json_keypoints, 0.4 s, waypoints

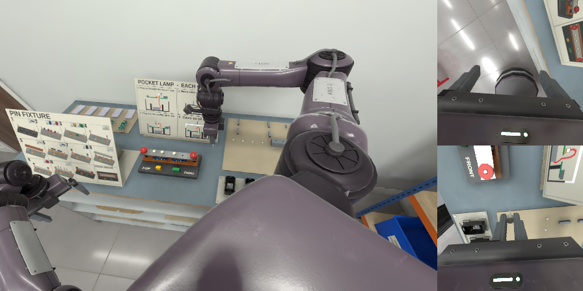R 410 -382 153, 0 -1 -100, 55 -84 1, 12. L 621 128 106, 0 0 -100, 0 -100 0, 110. Base. Head -49 52. Camera 105 -60 680, 40 -47 -79, -76 -65 0
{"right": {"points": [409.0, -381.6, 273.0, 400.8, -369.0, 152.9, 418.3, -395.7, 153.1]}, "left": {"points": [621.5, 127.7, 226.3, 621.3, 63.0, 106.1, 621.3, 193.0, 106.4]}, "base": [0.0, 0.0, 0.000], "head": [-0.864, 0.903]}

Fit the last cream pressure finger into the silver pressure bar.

{"right": {"points": [491.9, -279.6, 266.2, 486.9, -271.0, 146.2, 497.9, -287.7, 146.2]}, "left": {"points": [621.5, 128.3, 226.1, 621.4, 63.5, 106.1, 621.4, 193.5, 106.2]}, "base": [0.1, 0.0, 0.000]}
